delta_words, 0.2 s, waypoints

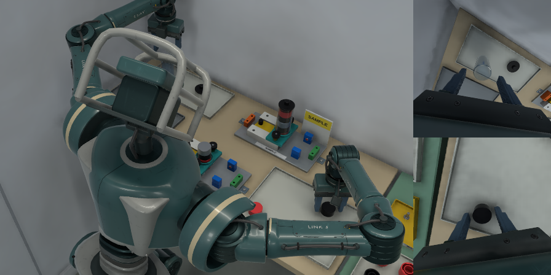R 357 1168 844, 0 100 -1, -100 0 1, 56. L -124 1039 1402, -1 100 1, 94 2 -35, 70. Base. Camera 1192, 1 72 69, 100 -1 0

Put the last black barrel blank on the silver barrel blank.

R right 0 close 23 B500500500
